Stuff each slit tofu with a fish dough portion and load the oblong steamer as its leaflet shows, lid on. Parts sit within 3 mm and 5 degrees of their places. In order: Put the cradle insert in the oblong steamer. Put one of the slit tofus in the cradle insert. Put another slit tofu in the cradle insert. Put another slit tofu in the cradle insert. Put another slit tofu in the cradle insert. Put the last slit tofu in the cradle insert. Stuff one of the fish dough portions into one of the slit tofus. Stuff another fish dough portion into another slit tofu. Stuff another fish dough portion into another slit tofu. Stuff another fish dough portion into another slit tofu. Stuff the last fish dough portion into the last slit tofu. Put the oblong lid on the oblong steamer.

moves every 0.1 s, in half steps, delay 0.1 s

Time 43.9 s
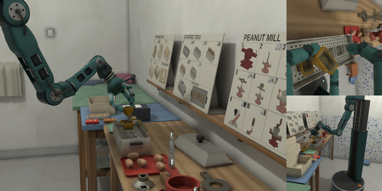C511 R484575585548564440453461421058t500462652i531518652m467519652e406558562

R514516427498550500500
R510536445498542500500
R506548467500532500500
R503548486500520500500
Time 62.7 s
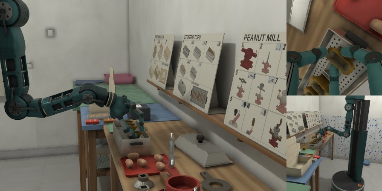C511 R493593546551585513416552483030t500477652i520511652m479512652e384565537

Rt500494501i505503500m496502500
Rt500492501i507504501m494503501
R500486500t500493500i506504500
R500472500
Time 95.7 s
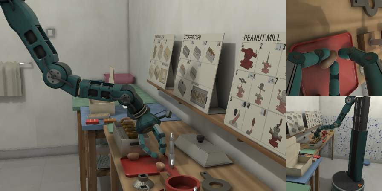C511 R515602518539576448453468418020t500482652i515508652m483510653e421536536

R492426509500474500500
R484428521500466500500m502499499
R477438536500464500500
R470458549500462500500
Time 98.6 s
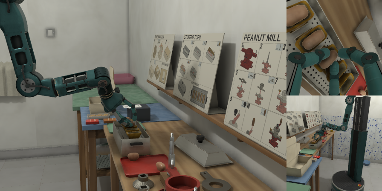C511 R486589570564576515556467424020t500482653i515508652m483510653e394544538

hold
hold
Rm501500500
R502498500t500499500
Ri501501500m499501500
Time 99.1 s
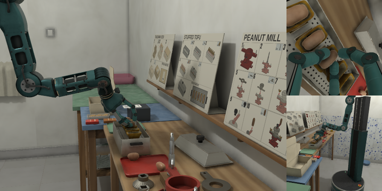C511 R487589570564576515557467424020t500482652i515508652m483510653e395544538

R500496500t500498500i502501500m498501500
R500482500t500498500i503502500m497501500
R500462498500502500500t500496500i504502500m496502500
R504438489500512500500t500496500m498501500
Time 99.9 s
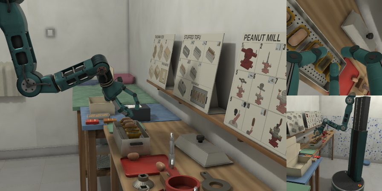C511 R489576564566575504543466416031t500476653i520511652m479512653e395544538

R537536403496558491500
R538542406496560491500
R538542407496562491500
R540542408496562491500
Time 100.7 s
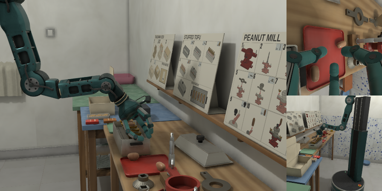C511 R504591524553567447465461415031t500476653i520512653m479512653e401543537

R529530432497534495500
R523524445498524498500
R516518458498514498500
R509510475
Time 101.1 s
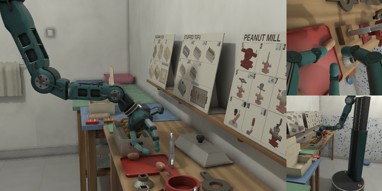C511 R509597509540564434443461427031t500476653i520512653m479512653e411540536

hold
R500500500
hold
hold
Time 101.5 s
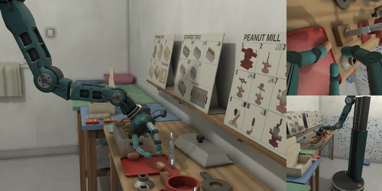C511 R510598506539563433441461429031t500476653i520512653m479512653e413539535

hold
hold
R500500502
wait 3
R509512494t500498500i502501500m498501500
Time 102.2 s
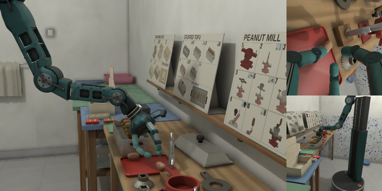C511 R510598506539563433441461429031t500476653i520512653m479512653e413539535

R517524485
R522528482
R519526483
R517522485
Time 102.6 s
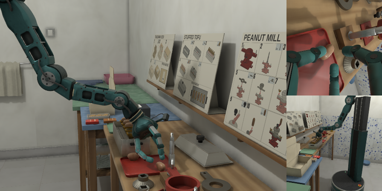C511 R513602504539563433441461429035t500474653i522513653m478513653e418537534

R512518488
R507510495
hold
hold
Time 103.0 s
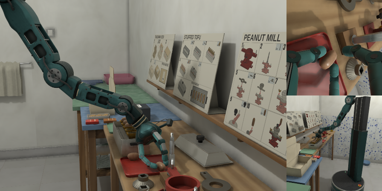C511 R516606501539563433441461429035t500474653i522513653m478513653e423534533

hold
Rt500506500i495497500m506497500
Rt500511500
Rt500505500i495497500
Rt500505500i495497500m506497500
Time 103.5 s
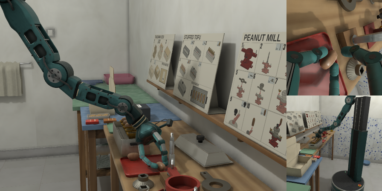C511 R516606502539563433441461429026t500479653i519511653m481511653e423534533

Rt500502499i498499499m503498498
Rt500503499
R500498500m502499498
R500496500
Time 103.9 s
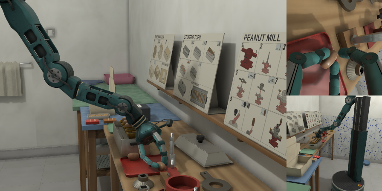C511 R516606502539563433441461429020t500482653i515509652m483510653e423534533

R497484504500498500500
R491468513
R487452526500490500500
R481444537500478500500
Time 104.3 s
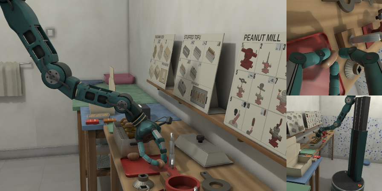C511 R515603503540563434442461428020t500482653i516509652m483510652e420536533

R475442544500466500500
R473448548500462500500
R472458550500460500500
R472468552500460500500
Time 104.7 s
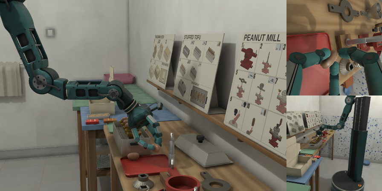C511 R510590513554564445461462416020t500483653i516509652m483510652e405542535

R472476552500460500500
R471482554500460500500
R471484554500460500500
R473486554500460500500
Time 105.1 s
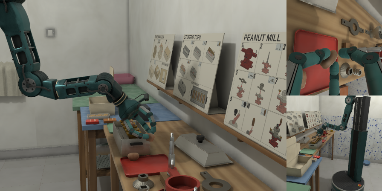C511 R505586523566564460482461409020t500483653i516509652m483510652e398544535

R474488552500460500500
R472490552500460500500
R471490554500460500500
R471490556500460500500
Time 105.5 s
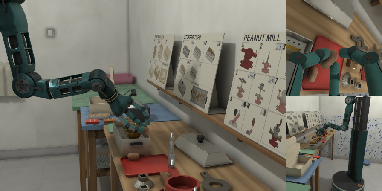C511 R500583535575563480509461408020t500483653i516509652m483510652e393545536

R471492558500462500500
R471496558500464500500
R473502556500466500500
R476508552500470500500
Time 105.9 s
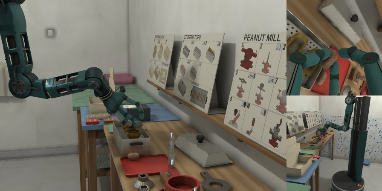C511 R493581548578563503536461415020t500483653i516509652m483510652e389545536

R477514545500476500500
R481516537500484500500
R487514526500490502500
hold
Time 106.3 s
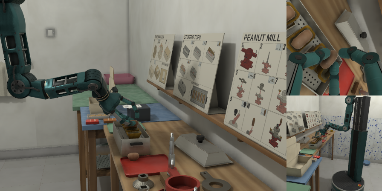C511 R489584558576563515548461422020t500483653i516509652m483510652e388545536

hold
R500500500502500500500
hold
hold
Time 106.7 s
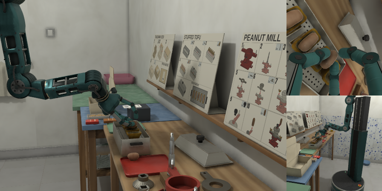C511 R489585559576563516549461422020t500483653i516509652m483510652e388545536

R498510500
R498520500
R498522500500498500500
R500518500
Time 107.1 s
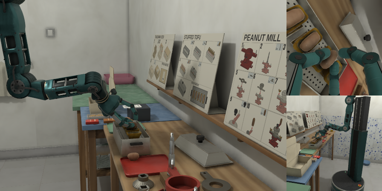C511 R488587558576563516549461422020t500483653i516509652m483510652e388545536

hold
hold
hold
hold
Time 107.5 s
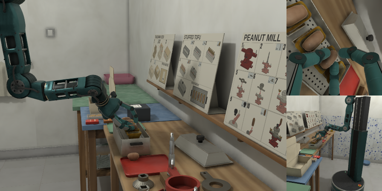C511 R488589558575563517550461422020t500483653i516509652m483510652e388545536

hold
R500500498m501499500
Rt500501500m501500500
R500498498t500499500m499500500
R500496500t500498500i501501500m499501500
R500480498t500497500i502501500m498501500
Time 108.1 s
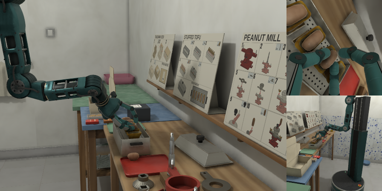C511 R488589558575563517550461422021t500482653i516509652m482510653e388545536

R499464494t500497500i503502500m498501500
R498458467500494502500t500495500i504502501m497502500
R496466436500488502500m498501500
R497492408500484502500
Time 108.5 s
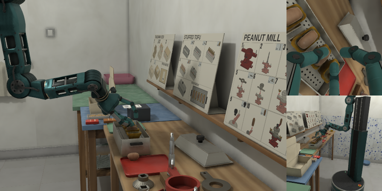C511 R488582554575564519552462424029t500477653i519511652m480512653e389545536

R495518395498482502500
R494538393497480504500
R495542399497480504500
R496546414499484504500
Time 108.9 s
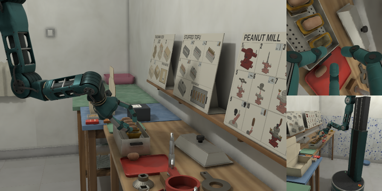C511 R487585536571565527561462430031t500476653i520512653m479512653e395544532

R497548432500488502500
R496548458498492502500
R498542479498496502500
R499528494
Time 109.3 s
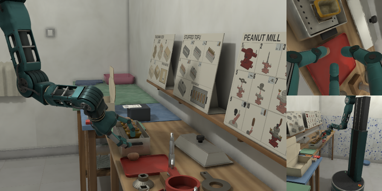C511 R486594522568566534568463437031t500476653i520512653m479512653e402542525

hold
hold
hold
R507512503t500498500i503502500m498501500
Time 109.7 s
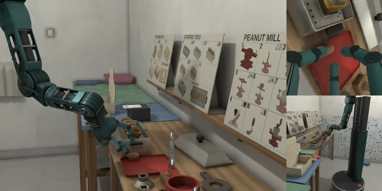C511 R486598521567566534568463437031t500476653i520512653m479512653e403542524

R517524509
R522530512
R522528512
R519524510
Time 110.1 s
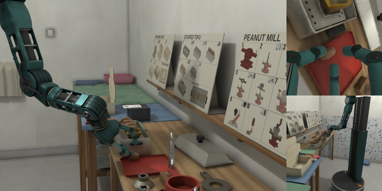C511 R488602523567566534568463437035t500474653i523513653m478513653e406541523

R513516507
R506510503
hold
hold
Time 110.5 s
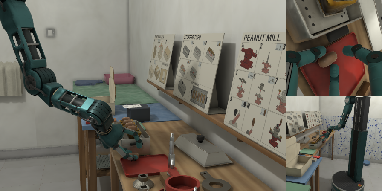C511 R491606524567566534568463437036t500474653i523513653m477513653e409539522

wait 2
Rt500504500i497498500m504498500
Rt500506500i492496500m505497500
Rt500506500i491495500m505497500
Rt500506500i495497500m506497500
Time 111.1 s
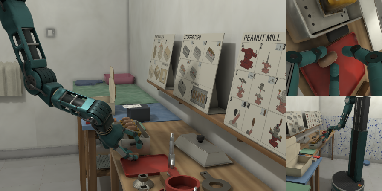C511 R491606524567566534568463437030t500477653i520512653m480512653e409539522

Ri498499499m503498499
Rt500502499i499499499m503498498
hold
R500496500
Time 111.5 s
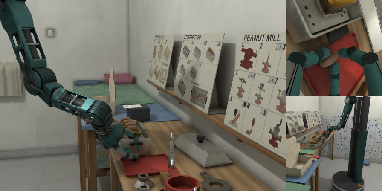C511 R491606524567566534568463437021t500481653i515509652m483510653e409539522

R500490500
R500472500
R500452502500502500500
R500424510500504500500
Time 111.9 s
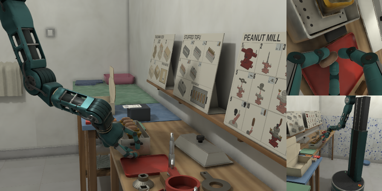C511 R491603524567566533568463437020t500481653i515508652m483510652e408540523

R500410522500508500500
R501416549500510500500
R498438575500510500500
R498466585500508498500
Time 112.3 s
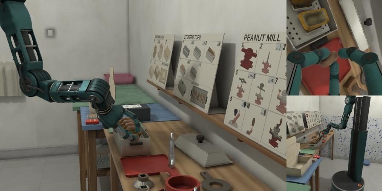C511 R491587528568567529565462434020t500481653i515508652m483510652e403542527

R499488579502506498500
R501506561502504498500
R500512541
R498512520500502500500
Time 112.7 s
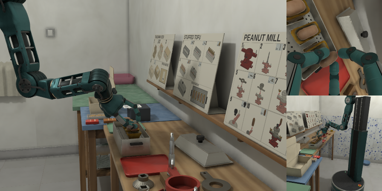C511 R492584545570566526561462431020t500481653i515508652m483510652e398544533

hold
hold
hold
hold
R502500500500492500500
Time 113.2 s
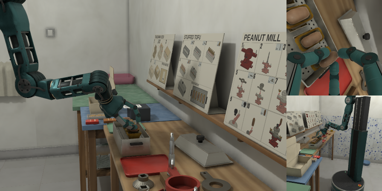C511 R491585547570566526561462430020t500481653i515508652m483510652e397544533

R502504500502486500500
R500512498
R500520498500496500500
R500520500
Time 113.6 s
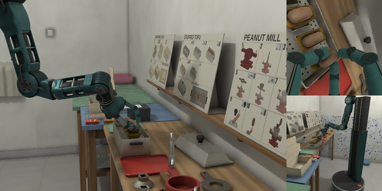C511 R491586547568566530565463434020t500481653i515508652m483510652e399543532

R500514502
R498508502
R498504500
hold
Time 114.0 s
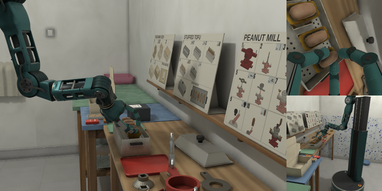C511 R491589547568566531565463434020t500481653i515508652m483510652e399543533

hold
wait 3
R500498500
hold
hold
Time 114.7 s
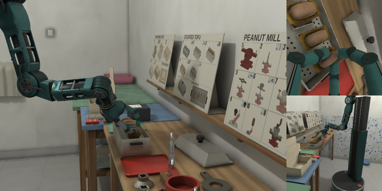C511 R491589547568566530565463434020t500481653i515508652m483510652e399543533

hold
R500490500
R500480500
R500476500
R500476500
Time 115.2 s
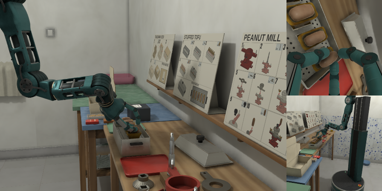C511 R491586547568566530565463434020t500481653i515508652m484510652e399543532

hold
R500494500
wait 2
R500504500
R500510500500502500500
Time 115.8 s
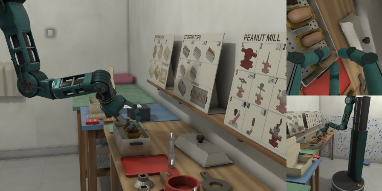C511 R491584547568566530565463434020t500481653i515508652m484510652e399543532

R500518500
R500522500
R500520500
R500516500
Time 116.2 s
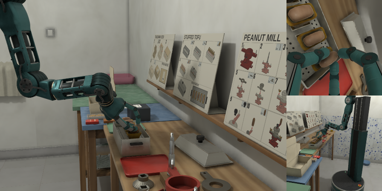C511 R491587547569566530565463434020t500481653i515508652m484510652e399543533

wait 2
R500500500
hold
R500498500
R500490500
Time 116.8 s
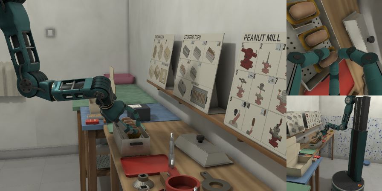C511 R491589547569566530565463434020t500481653i515508652m484510652e399543533

R500482500
R500476500
R500476500
R500484500
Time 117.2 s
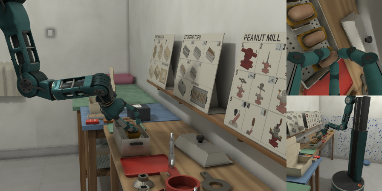C511 R491586547569566530565463434020t500481653i515508652m484510652e399543533

hold
hold
hold
R500504500
R500510500
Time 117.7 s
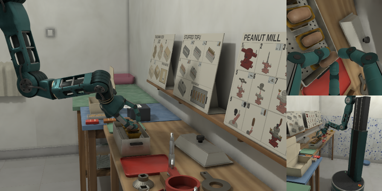C511 R491584547569566530565463434020t500481653i515508652m484510652e399543533

R500516500
R500520500
R500520500
R500516500
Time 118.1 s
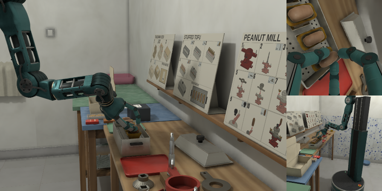C511 R491588547569566530565463434020t500481653i515508652m484510652e399543533

R500510500
hold
R500500500
hold
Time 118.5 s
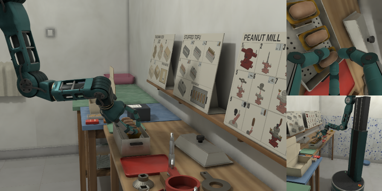C511 R491589547569566530565463434020t500481653i515508652m484510652e399543533

Rm501499500
Rt500501500m500499500
R502498500t500499500i501500500m499500500
Rt500498500i501501500m499501500
R500496500t500497500i502501500m498501500
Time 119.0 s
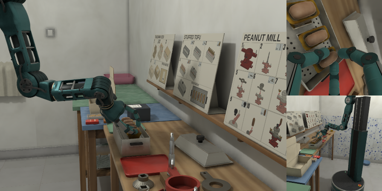C511 R491589547569566530565463434021t500481653i515508652m483510653e399543533

R498488500t500497500i503502500m498501500
R500476500t500497500i505503500m498501500
R500466500m498501500
R500462500
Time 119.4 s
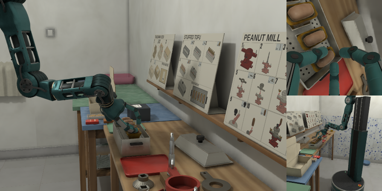C511 R491587547569566530565463434027t500477653i518510652m481511653e399543533

R500474500
hold
hold
hold
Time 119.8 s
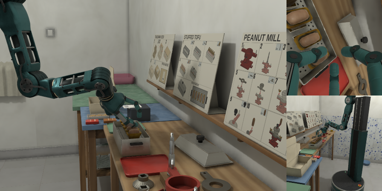C511 R491582547569566530565463434031t500476653i520512652m480512653e399543532

R515498499
R531496498500502500500
R545494496499508496500
R552494496499516494500
